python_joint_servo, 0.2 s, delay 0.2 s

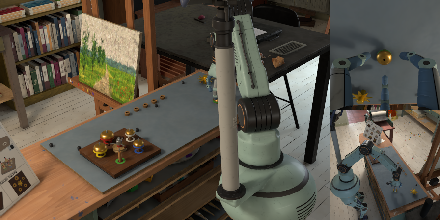R joints 36 33 95 5 47 -97, 423 -309 959, 0 0 -100, 53 85 0, 76, tips 0 -46 147, 40 23 146, -40 23 146. Torso joints 302. Base. Camera -737 1057 1877, 65 -58 -49, -68 -73 -3
arm.servo_j([0.624, 0.582, 1.667, 0.087, 0.812, -1.698])
arm.gripper.move(0.076)
arm.move_thumb(0.000, -0.046, 0.147)
arm.move_index(0.040, 0.023, 0.146)
arm.move_middle(-0.040, 0.023, 0.146)
torso.move(0.302)
base.move(0.000, 0.000, 0.000)

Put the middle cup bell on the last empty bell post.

arm.servo_j([0.624, 0.590, 1.674, 0.087, 0.795, -1.698])
arm.gripper.move(0.066)
arm.move_thumb(0.000, -0.041, 0.147)
arm.move_index(0.036, 0.021, 0.146)
arm.move_middle(-0.036, 0.020, 0.146)
